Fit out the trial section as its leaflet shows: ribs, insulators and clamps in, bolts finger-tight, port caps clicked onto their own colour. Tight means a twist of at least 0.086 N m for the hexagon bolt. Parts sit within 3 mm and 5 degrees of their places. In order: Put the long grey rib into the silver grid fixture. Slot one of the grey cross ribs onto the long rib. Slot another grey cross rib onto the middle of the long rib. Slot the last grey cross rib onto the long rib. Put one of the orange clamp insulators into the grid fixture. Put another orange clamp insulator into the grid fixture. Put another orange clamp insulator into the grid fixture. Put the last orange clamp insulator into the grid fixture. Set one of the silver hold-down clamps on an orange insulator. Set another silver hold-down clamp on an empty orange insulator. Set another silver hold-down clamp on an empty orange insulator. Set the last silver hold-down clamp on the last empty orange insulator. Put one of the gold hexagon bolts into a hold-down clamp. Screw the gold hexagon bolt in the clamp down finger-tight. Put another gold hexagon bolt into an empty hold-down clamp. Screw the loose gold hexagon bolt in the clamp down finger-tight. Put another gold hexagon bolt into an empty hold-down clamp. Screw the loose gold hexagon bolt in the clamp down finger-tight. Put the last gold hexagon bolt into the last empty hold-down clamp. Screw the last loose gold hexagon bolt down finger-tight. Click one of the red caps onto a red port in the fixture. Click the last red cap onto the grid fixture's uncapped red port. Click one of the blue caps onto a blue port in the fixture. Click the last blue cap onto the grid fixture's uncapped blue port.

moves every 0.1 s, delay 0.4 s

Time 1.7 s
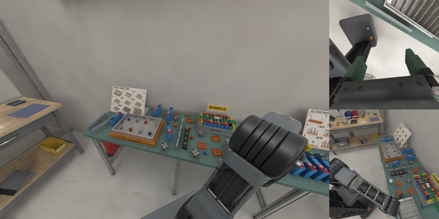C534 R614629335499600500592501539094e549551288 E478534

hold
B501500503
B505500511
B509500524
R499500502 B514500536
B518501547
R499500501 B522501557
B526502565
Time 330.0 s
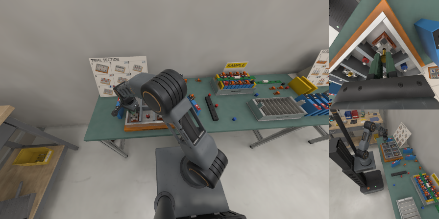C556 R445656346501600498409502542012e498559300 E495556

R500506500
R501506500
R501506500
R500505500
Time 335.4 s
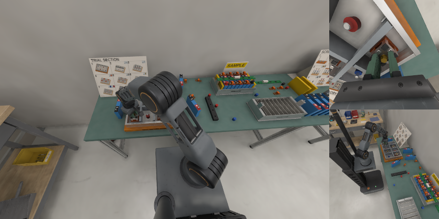C556 R445664346501600498454499411022e495562302 E495556

R500500500499447501500
R500500500499443501500
R500500500500442501500
R500500500500442501500
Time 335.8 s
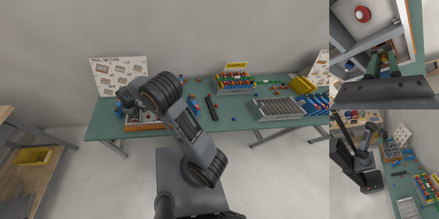C556 R445663346502600498490498401022e495562302 E495556

R500500500499443501500
R500500500499442501500
R501500500499443501500
R501500500499443501500
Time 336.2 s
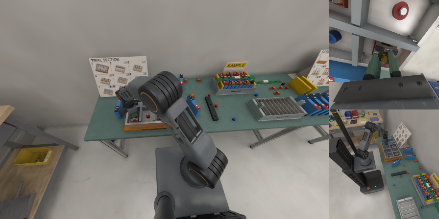C556 R445663346502600498564498424022e495562302 E495556

R500500500499443501500
R500500500500442501500
R500500500500442501500
R500500500500442501500
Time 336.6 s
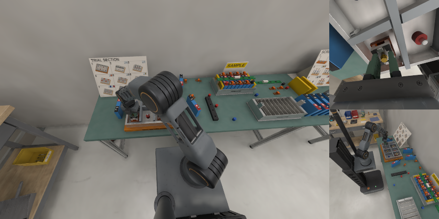C556 R445663346501600498600499497022e495562302 E495556

R500500500499442500500
R500500500499443500500
R500500500499442501500
R500500500499442501500
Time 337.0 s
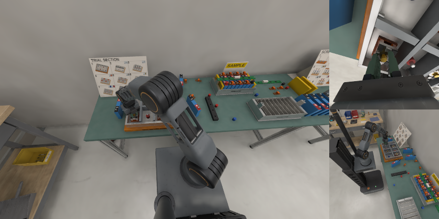C556 R445663346501600498570501572022e495562302 E495556

R500500500500443501500
R500500500500443501500
R500500500499443501500
R500499500499442501500
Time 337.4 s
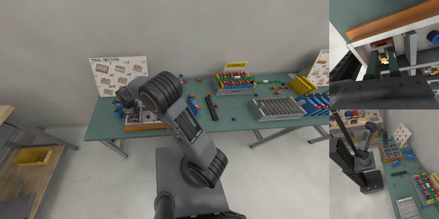C556 R445663346502600498493502600022e495562302 E495556

R500500500499446501500
R501500500500455501500
R501500500500468501500
R500500500500483500500
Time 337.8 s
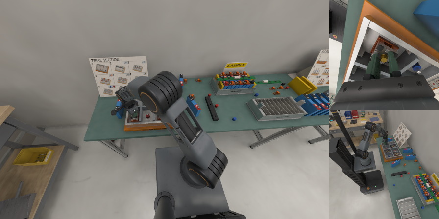C556 R445663346502600498422503562022e495562302 E495556

hold
R500500500
R500499500500500500478
hold
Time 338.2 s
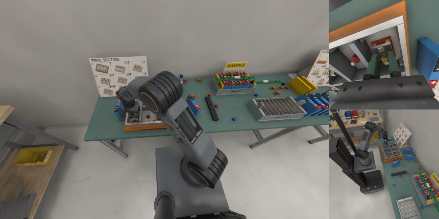C556 R445663346501600498400501501022e495562302 E495556

R500500500
hold
hold
hold
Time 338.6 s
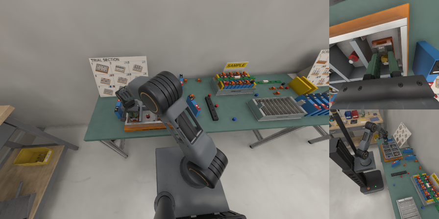C556 R445663346502600498400502496022e495562302 E495556

hold
hold
R501500500500507500500
R500500500500523500500
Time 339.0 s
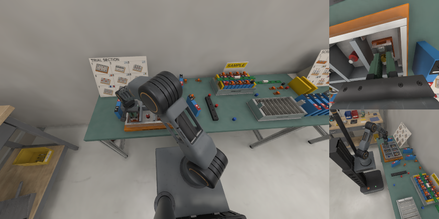C556 R445663346502600498400502496013e495562302 E495556

R500500500500539500500
R500500500501550499500
R500500500501555499500
R500500500501557499500
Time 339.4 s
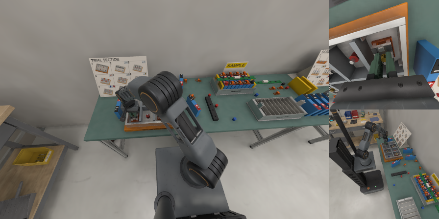C556 R445663346502600498400502504012e495562302 E495556

R500500500500558499500
R500500500500558499500
R500500500501557499500
R500500500501557499500
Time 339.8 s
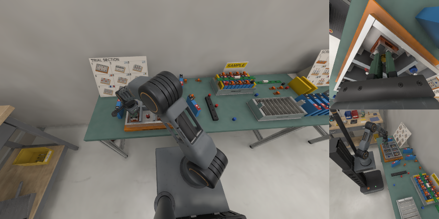C556 R445663346501600498428502570012e495562302 E495556

R500500500501558499500
R500500501500558499500
R500500501501558499500
R500500501501558499500
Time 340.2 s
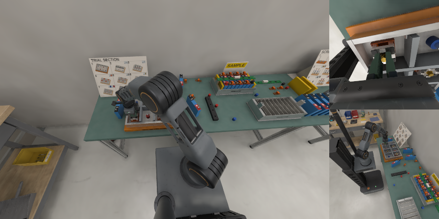C556 R445663346502600498503502600012e495562302 E495556

R500500501501558499500
R500500501501557499500
R500499501501557499500
R500499501501558499500
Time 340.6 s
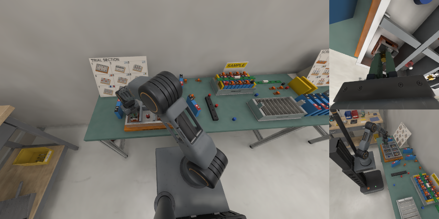C556 R445663346502600498577500564012e495562302 E495556

R500499501501558499500
R501499501501558499500
R501499501501557499500
R501499501501557499500
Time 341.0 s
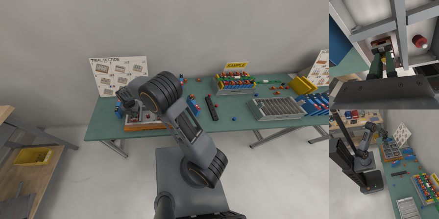C556 R445663346501600498599498487012e495562302 E495556

R501499501501557498500
R501499501501558498500
R501499500501555499500
R501499500501550499500
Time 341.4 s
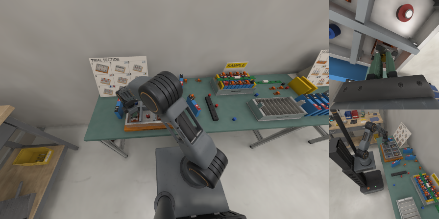C556 R445663346501600498556497417012e495562302 E495556

R501499500501540499500
R501499500501522499500
hold
R501499500500500500500
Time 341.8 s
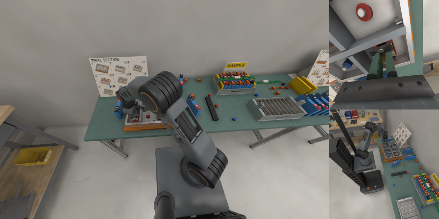C556 R445663346501600498479498402012e495562302 E495556

hold
hold
R501499500500499500510
hold
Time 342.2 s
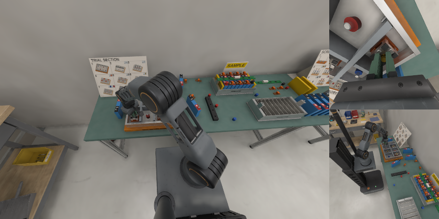C556 R445663346501600498453499412012e495562302 E495556

hold
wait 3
R500500500500497500500
R500500500500490500500
R500501500500482500500
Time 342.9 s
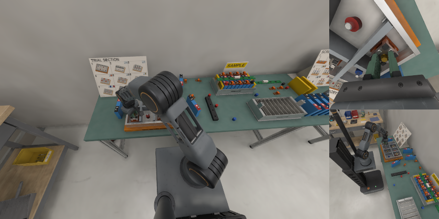C556 R445663346501600498453499412022e495562302 E495556

R500501500499473500500
R500500500499464500500
R500499500499454501500
R500500500499447501500
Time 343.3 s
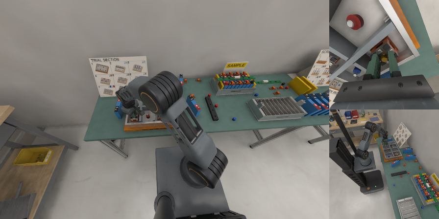C556 R445663346502600498462499408022e495562302 E495556

R500500500499443501500
R500500500499443501500
R500500500499443501500
R500500500500442501500
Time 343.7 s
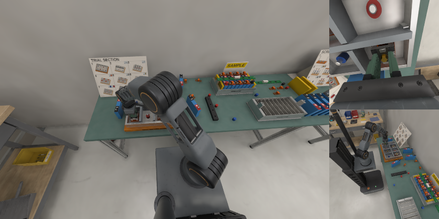C556 R445663346502600498518497402022e495562302 E495556

R500500500500442501500
R500499500499443501500
R501500500499443501500
R501500500499443501500
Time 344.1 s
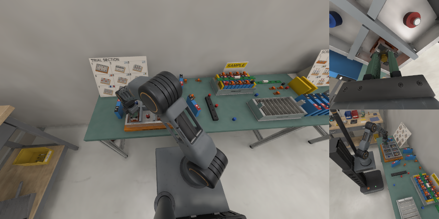C556 R445663346502600498585497447022e495562302 E495556

R500500500499442501500
R500500500499442501500
R500500500499443501500
R500500500500443501500
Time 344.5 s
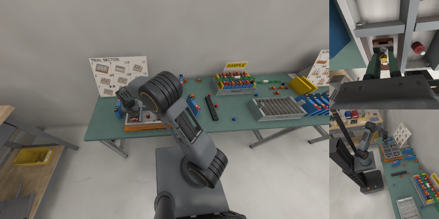C556 R445663346501600498596499527022e495562302 E495556

R500500500500442501500
R500500500500442501500
R500500500499442501500
R500500500499443500500
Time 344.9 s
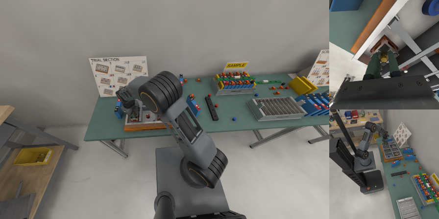C556 R445663346501600498544502590022e495562302 E495556

R500500500500443500500
R500500500500443501500
R500499500499442501500
R500499500499446501500
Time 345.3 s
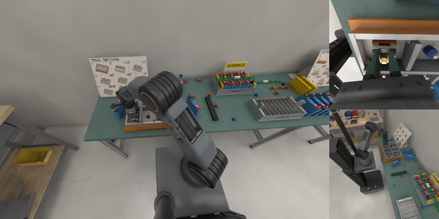C556 R445663346501600498463503593022e495562302 E495556

R500500500499454501500
R501500500500467501500
R501500500500483500500
hold
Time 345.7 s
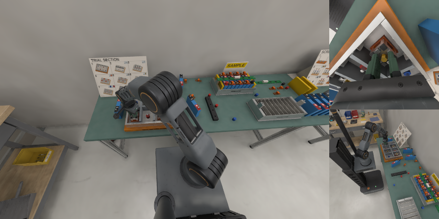C556 R445663346502600498406502535022e495562302 E495556

hold
R500500500500500500478
hold
hold
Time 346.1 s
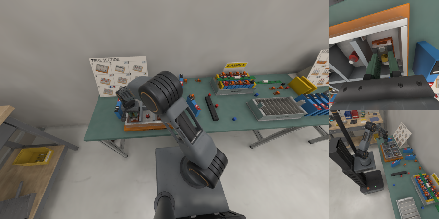C556 R445663346502600498400502496022e495562302 E495556

hold
hold
hold
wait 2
R500500500500507500500
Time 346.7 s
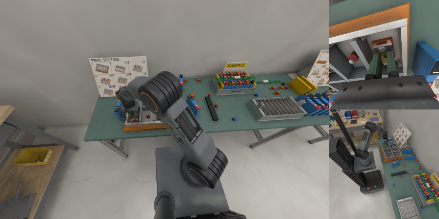C556 R445663346502600498400502496013e495562302 E495556

R500500500500523500500
R500500500500539499500
R501500500501550499500
R501500500501555499500
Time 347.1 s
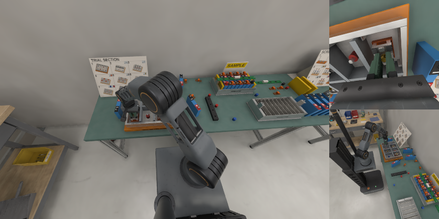C556 R445663346502600498400502497012e495562302 E495556

R501500500501557499500
R500500500500558499500
R500500500500558499500
R500500500501558499500
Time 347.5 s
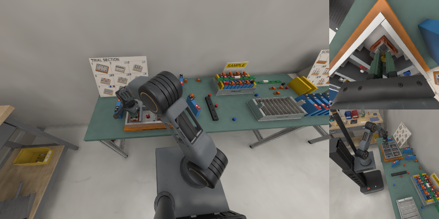C556 R445663346501600498415502553012e495562302 E495556

R501500500501557499500
R501500500500557499500
R500500500500558499500
R500500500501558498500
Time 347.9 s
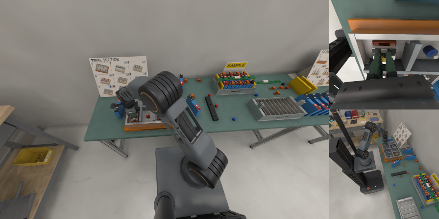C556 R445663346501600498483502598012e495562302 E495556

R500500500501558499500
R501500500501557499500
R501500501500557499500
R501500501500558499500
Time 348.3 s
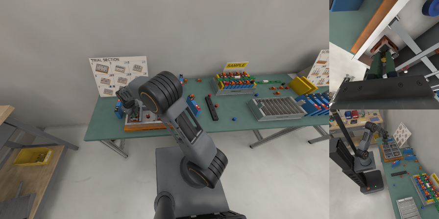C556 R445663346501600498562501579012e495562302 E495556

R501499500501558499500
R500499500501558499500
R500499500501558499500
R501499500501558499500
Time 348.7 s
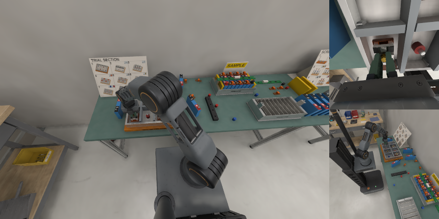C556 R445663346501600497600499508012e495562303 E495556

R501499501501557498500
R501499501501557499500
R501499500501557499500
R501499500501555499500
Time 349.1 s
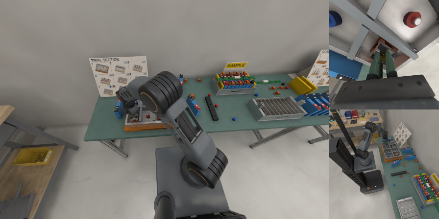C556 R445663346501600498572498431012e495562302 E495556

R501499500501551499500
R501499500500540499500
R501499500500521499500
hold
